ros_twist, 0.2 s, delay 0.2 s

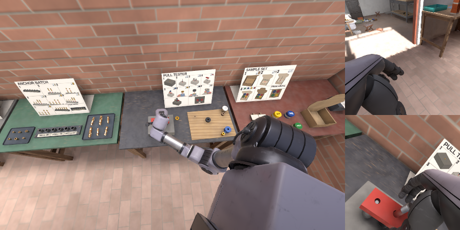R 461 -329 941, 1 0 -100, 60 -80 0, 56, tips 15 11 124, 24 82 125, 5 82 125, -14 83 122, -36 83 110. L 231 326 981, 50 12 -86, 35 -93 7, 96, tips 15 12 123, 26 -105 124, 5 -106 125, -16 -106 122, -40 -102 103. Base. Head -59 63. Camera 192 -54 1748, 23 -39 -89, -86 -51 0

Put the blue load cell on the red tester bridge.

right_twist: {linear: {x: -0.200, y: -0.102, z: 0.017}, angular: {x: -0.21, y: -0.26, z: -0.09}}
right_gripper: {position: 0.070}
right_thumb: {thumb_x: 0.000, thumb_y: -0.005, thumb_z: 0.000}
right_index: {index_x: 0.002, index_y: 0.007, index_z: 0.000}
right_middle: {middle_x: 0.000, middle_y: 0.005, middle_z: 0.000}
right_ring: {ring_x: -0.003, ring_y: 0.005, ring_z: 0.000}
right_little: {little_x: 0.000, little_y: 0.006, little_z: 0.000}
left_twist: {linear: {x: 0.000, y: 0.000, z: 0.000}, angular: {x: 0.00, y: 0.00, z: 0.00}}
left_gripper: {position: 0.096}
left_thumb: {thumb_x: 0.000, thumb_y: 0.000, thumb_z: 0.000}
left_index: {index_x: 0.000, index_y: 0.000, index_z: 0.000}
left_middle: {middle_x: 0.000, middle_y: 0.000, middle_z: 0.000}
left_ring: {ring_x: 0.000, ring_y: 0.000, ring_z: 0.000}
left_little: {little_x: 0.000, little_y: 0.000, little_z: 0.000}
cmd_vel: {linear: {x: 0.000, y: 0.000}, angular: {z: 0.00}}
head: {pan: 0.00, tilt: 0.00}
